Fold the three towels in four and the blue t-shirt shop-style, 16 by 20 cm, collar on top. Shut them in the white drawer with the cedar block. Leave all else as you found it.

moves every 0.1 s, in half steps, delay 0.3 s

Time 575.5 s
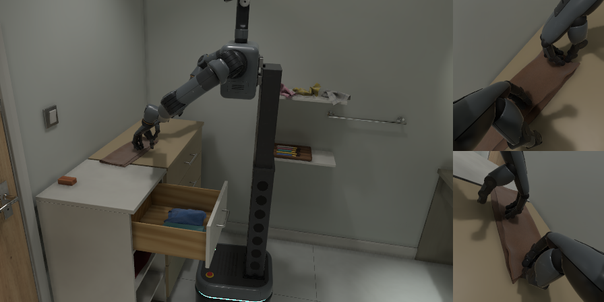C522 R398691749500600500412500453000t517542621i524554623m506557623r487554621e472585803 L398687706521597490588476459057t517490624i527417625m506416625r484416621e447601626

Rt500498501i500500501 L519502493
Rt500497501i500501501m500501501 L514500496
Rt500497501 L509500499
Rr500499499 L504500499
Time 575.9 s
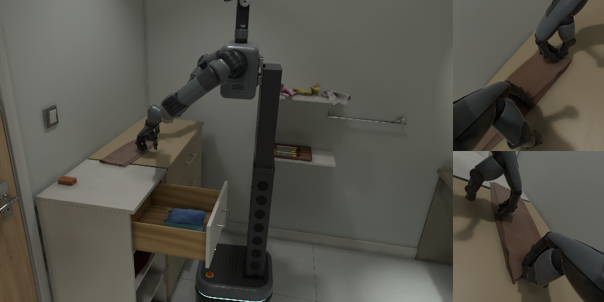C522 R398691749500600500412500453000t517542622i524553623m506557623r487553621e472585803 L403687705521597490588476459057t517490624i527417625m506416625r484416621e449602622

hold
Rt500498501
hold
R500500500t500498501 L500498500t500501500i500499500
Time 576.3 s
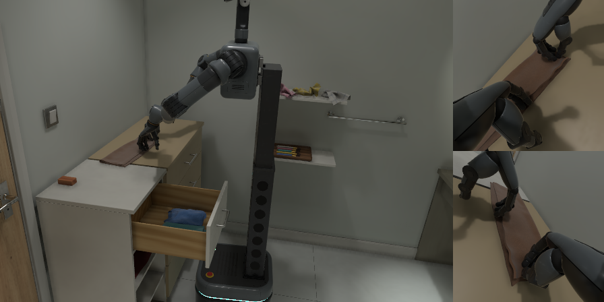C522 R398691749500600500412500453000t517540622i524553624m506557624r487552621e472585803 L405687704522597490588476459057t517490624i527417625m506416625r484416621e449603620

R502484501r500499500 L496484501500502500500
R502462501 L491466501501506502500
R499442502 L489448503503510505500e486472483
R501430502t500497500i500505500m500502500r499507500 L485440502503512505500e483466482
R503434503500502500500 L483448501505518506500e486468483
R506444508500504500500r499507500 L482460503505526506500
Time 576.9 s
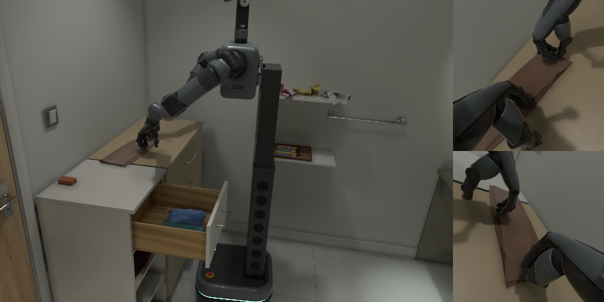C522 R398685749500600500412500453002t517538623i524554624m506557624r487551621e472581805 L404682704520597490587478456058t517490624i527416625m506416625r484416621e449601619

R509454519500504500500 L480470504505528504500
R511458526500504500500 L480474504503530503500
R515462534501504498500 L482476505503530503500
R515464540501504498500 L482478505505530504500
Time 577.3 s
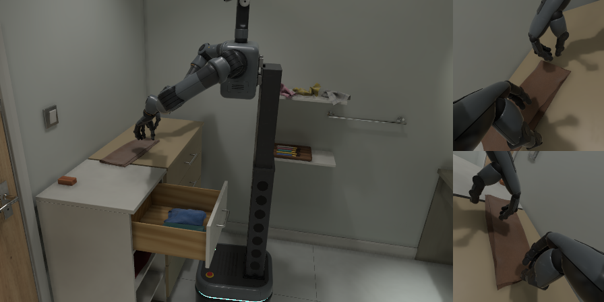C522 R399673750499600500411500454007t517535623i525559624m506559624r486558620e473569809 L400672705515598490581482445058t517490624i527416625m506416625r484416621e446594616

R518468543498506499500 L480482502505530504500
R520470544 L481484500505530504500
R520472544500504500500 L482484503505530504500
R518474543500506500500 L482484503503530503500
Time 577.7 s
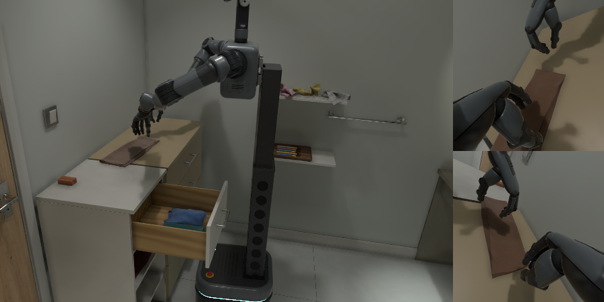C522 R401664757500600501410500457008t517535623i525559624m506559624r486559620e478561813 L396667706510599491567486427058t517490624i527416625m506416625r484416621e443588614

R517474541 L483486501503532503500
R516474536501504498500 L480486502503532503500
R515474532501506498500 L480484502504530501500
R516476530500506500500 L483484501504530499500e486476517
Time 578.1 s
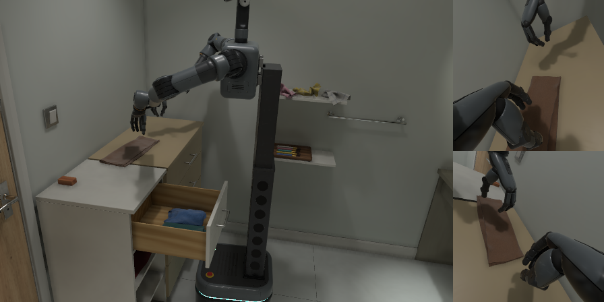C522 R405658767500600500408499461008t517535623i525559624m506559624r486559620e486554817 L392664707505600492549491413058t517490624i527416625m506416625r484416621e440583615

R516476528500504500500 L483484501504530499500
R516474528500504500500 L484484504502532501500
R516476528500506500500 L484486504502532501500
R516478528500506500500 L482486503504530501500
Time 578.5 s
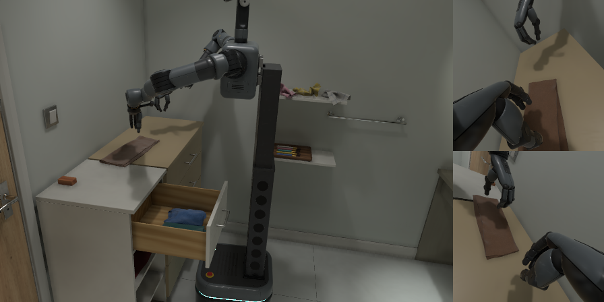C522 R409652775500600500407500464008t517535623i525559624m506559624r486559620e493549819 L387661707503600495527494404058t517490624i527416625m506416625r484416621e437577618

R515478526500504500500 L482486503504530499500
R515480526500504500500 L483488501502532499500
R516482524500506500500 L485488502502532501500
R516482524501506498500 L484488504502530501500
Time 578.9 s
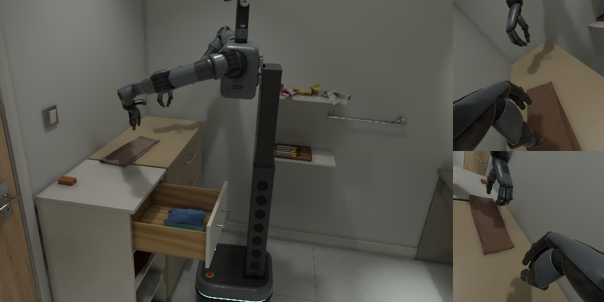C522 R413646782500600500405500468008t517535623i525559624m506559624r486559620e500544819 L383657708501600497501497400058t517490624i527416625m506416625r484416621e436578623

R514484521501504498500 L485490502502528501500
R511486518500504500500 L487492500502524501500
R510490514 L491494501502518501500
R508494509 L496496501502512499500
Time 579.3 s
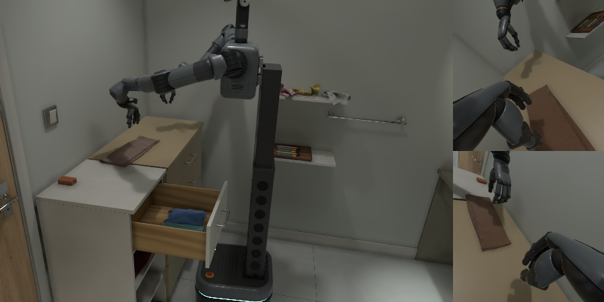C522 R416642786500600500404500472008t517535623i525559624m506559624r486559620e506541820 L380655708501600499480499402058t517490624i527416625m506416625r484416621e435580631

R503496503e510504501 L498498499500506500500
L498500499
hold
hold
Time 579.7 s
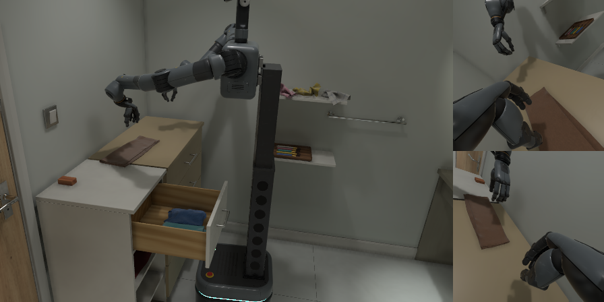C522 R418640790500600500404500473008t517535623i525559624m506559624r486559620e511540820 L378654709501600501466501406058t517490624i527416625m506416625r484416621e435580638

R500502500
R500508500 L500508500
R500520500e502522501 L500520500e499514502
R500534500e504538501 L500534500e498530499
R502546501e500544500 L501546498e500542500
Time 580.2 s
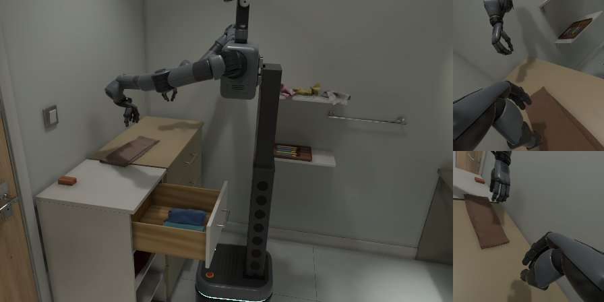C522 R418640790500600500404500473008t517535623i525559624m506559624r486559620e511540820 L378654709500600501465501406058t517490624i527416625m506416625r484416621e435580639

R498546499e496542501 L500548500e501544504
R501546498e496542501 L500546500e501542504
R500540500e500538500 L500538500e499538502
R500536500e500538500 L500536500e500538500
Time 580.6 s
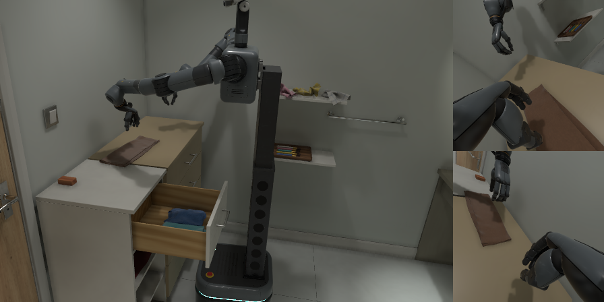C522 R418647790500600500404500473008t517535623i525559624m506559624r486559620e511547820 L378661709500600500465501406058t517490624i527416625m506416625r484416621e434586639

R500536500e500538500 L500536500e500540500
R501538498e500538500 L501538498e500540500
R500538500e500538500 L501536498e500536500
R500536500e500534500 L500536500e500534500
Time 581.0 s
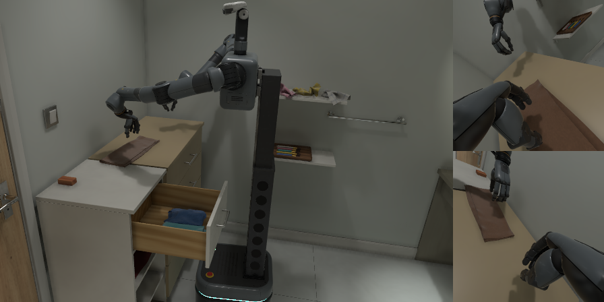C522 R418656790500600500404500473008t517535623i525559624m506559624r486559620e510556820 L378670709500600500465501406058t517490624i527416625m506416625r484416621e435595640

R502534501e502534499 L500534500e498536499
R500536500e502538499 L502536501e498538499
R502534499e504538499 L500532500e499536498
R501522498e506532500 L500522500e497530495
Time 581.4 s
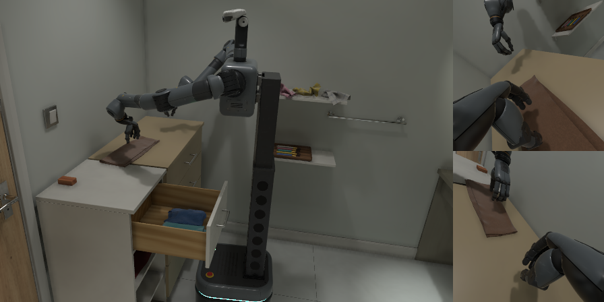C522 R418665790500600500404500473008t517535623i525559624m506559624r486559620e510564820 L378678709501600500465501406058t517490624i527416625m506416625r484416621e435603640

R500508500
hold
hold
hold
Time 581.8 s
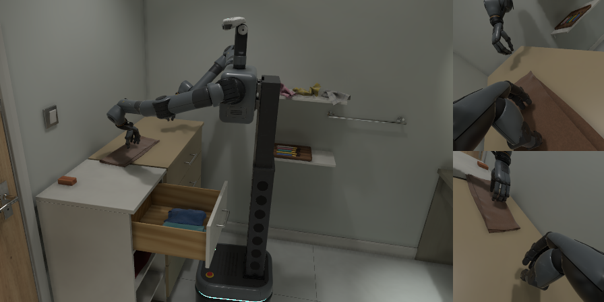C522 R418672790500600500404500473008t517535623i525559624m506559624r486559620e511572820 L378685709501600500465501406058t517490624i527416625m506416625r484416621e434611639

L500502500
L500504500
L500506500
L501508498
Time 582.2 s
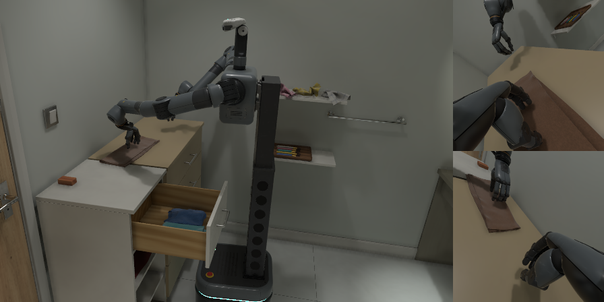C522 R418672790500600500404500473008t517535623i525559624m506559624r486559620e511572820 L378685709500600501465501406058t517490624i527416625m506416625r484416621e434611639

L502510499
L502512501
L500512500
L500510500
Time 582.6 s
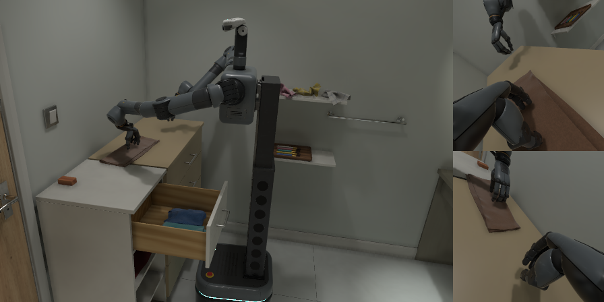C522 R418672790500600500404500473008t517535623i525559624m506559624r486559620e511572820 L378686709501600501465501406058t517490624i527416625m506416625r484416621e435612640

L502510501
L502510501
L501506498
hold
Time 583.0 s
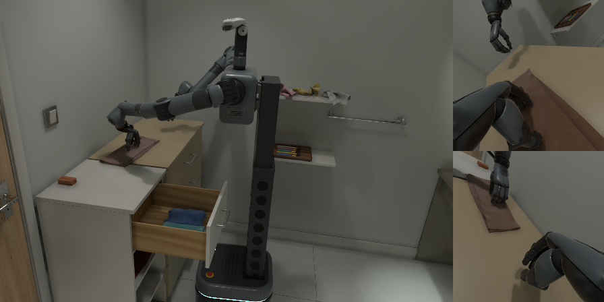C522 R418672790500600500404500473008t517535623i525559624m506559624r486559620e511572820 L378689709501600501465501406058t517490624i527416625m506416625r484416621e435613641

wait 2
L500502500
L500506500
L500510500
L500510500
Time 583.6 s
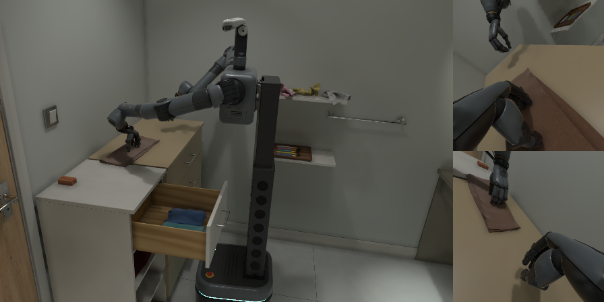C522 R418672790500600500404500473008t517535623i525559624m506559624r486559620e511572820 L378690709500600501465501406058t517490624i527416625m506416625r484416621e435613641

L500510500
hold
hold
Lt500500499
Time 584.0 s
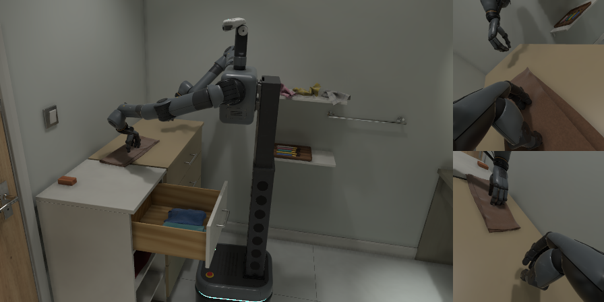C522 R418672790500600500404500473008t517535623i525559624m506559624r486559620e511572820 L378691709500600501465501406058t517490624i527416625m506416625r484416621e435614642

L501510498m500499500
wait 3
L500510500501500498500t501500500
L500510500502500499500
Lt501500501
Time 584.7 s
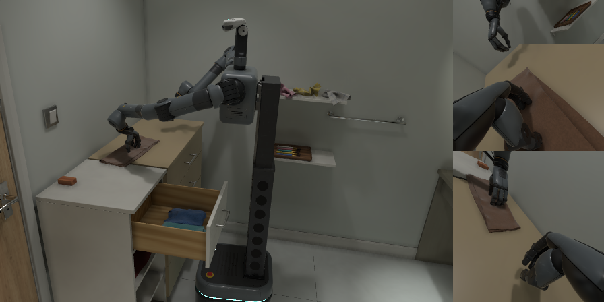C522 R418672790500600500404500473008t517535623i525559624m506559624r486559620e511572820 L378691709500600501465501406059t517491623i527416625m506416624r484416621e435614642

hold
L500510500501500498500
hold
hold
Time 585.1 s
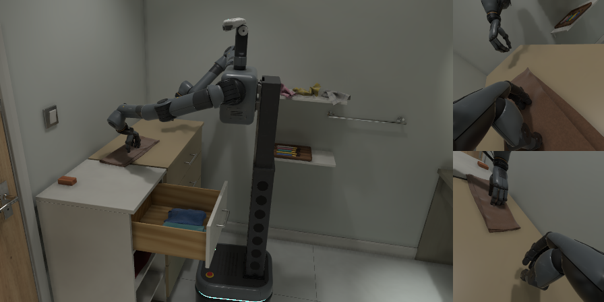C522 R418672790500600500404500473008t517535623i525559624m506559624r486559620e511572820 L378691709501600502465502406059t517491623i527416625m506416624r484416621e436614642

hold
Lm500499501
Lt501499500i500499499
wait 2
Lt500496500i500504500m500503500r500503500
L501510498500500500500t500495500i499506501m500505500r500505500
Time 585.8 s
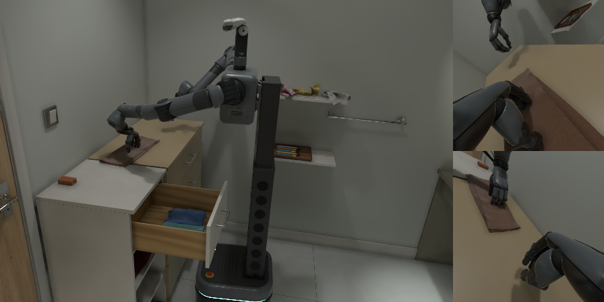C522 R418672790500600500404500473008t517535623i525559624m506559624r486559620e511572820 L378691709501600502465503406058t517491624i527416624m506416625r484416621e436614643

hold
L500510500498500499500t500495500i499505500m500505500r500505500
Lt500495500i500505500m500505500r500505500
Lt500495500i500505500m500505500r500505500
Lt500495500i500505500m500505500r500505500
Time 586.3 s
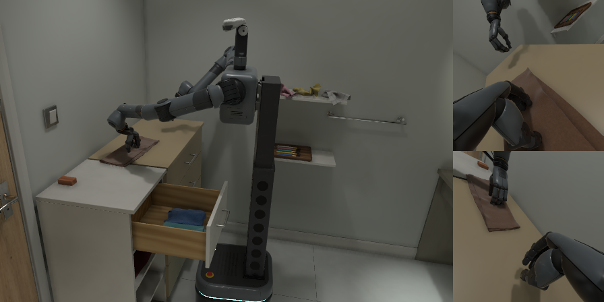C522 R418672790500600500404500473008t517535623i525559624m506559624r486559620e511572820 L378691709500600502465502406053t517489623i527420625m506420625r484420621e436614642

Lt500495500i500505500m500505500r500505500
Lt500495500i500505500m500505500r500505500
Lt501495500i500505500m500505500r500505500
Lt501495500i500505500m500505500r500505500
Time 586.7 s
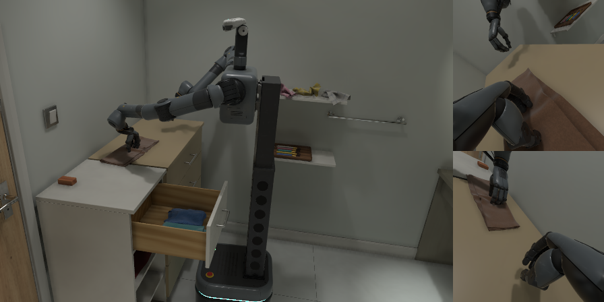C522 R418672790500600500404500473008t517535623i525559624m506559624r486559620e511572820 L378691709501600502465502406045t516487623i526425625m506425624r485426621e436614643

L501510498t501494500i500505500m500504500r500505500
Li500505500m500504500r500505500
Lt500494500i500505500m500504500r500505500
Lt500494500i499505500m500504501r500505500
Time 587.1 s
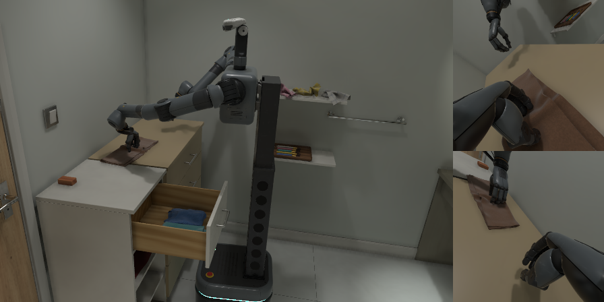C522 R418672790500600500404500473008t517535623i525559624m506559624r486559620e511572820 L378691709501600502465502406037t516484624i526430625m506431624r486432621e435614643

Lt500494500i499506500m500504501r500506500
Lt501493500i499506500m500504500r501506500
Lt501493500i499506500m500505500r501506500
Lt501493500i499507500m500505500r501506500
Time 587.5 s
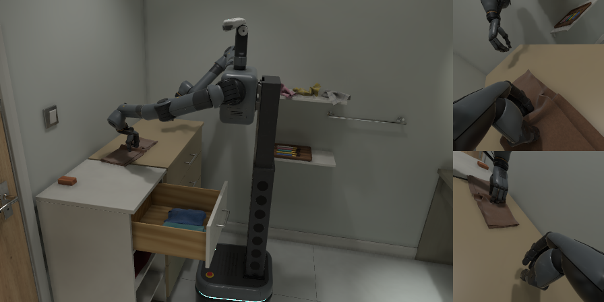C522 R418672790500600500404500473008t517535623i525559624m506559624r486559620e511572820 L378691709501600502465502406028t516480624i525435625m506435625r486438621e436614643

Lt500492499i499507499m500505500r501506499
Lt500497499i499508499m500506500r501506499
Li499508499m500506500r501506500
Lm500505500
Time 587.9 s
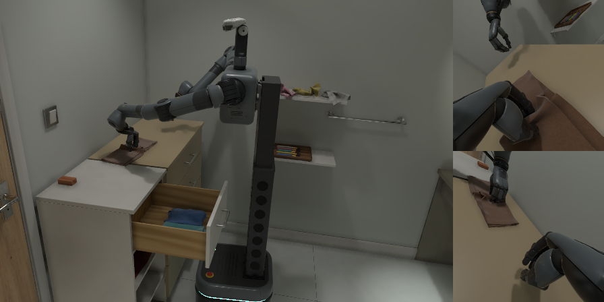C522 R418672790500600500404500473008t517535623i525559624m506559624r486559620e511572820 L378691709501600502465502406020t516477624i525441626m506440625r487445622e435614642

Li499507499m500506500r500503500
L499510496m500506500
Lm500506500
Lt501490499m500502499
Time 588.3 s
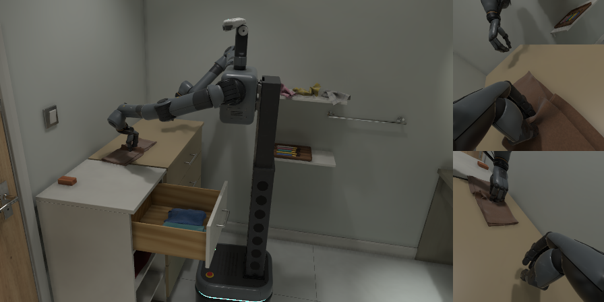C522 R418672790500600500404500473008t517535623i525559624m506559624r486559620e511572820 L378691709501600502465502406013t516476624i524448625m506446625r487451622e436614643

Lt502482496i499508497m500504497
Lt502475494i499512495m500506496
Lt502476493
Li499512495
